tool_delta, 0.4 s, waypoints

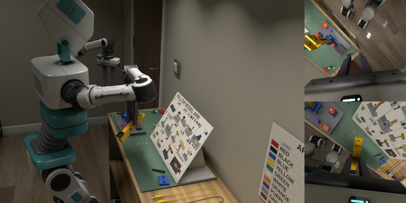R -76 732 1396, 5 98 -18, 76 -16 -64, 23. L -241 679 1779, 0 100 0, -95 0 31, 34. Base. Camera 1706, 1 40 91, 100 -3 0

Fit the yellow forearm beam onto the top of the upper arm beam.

R519483449517506551489 L500500500 B500500500
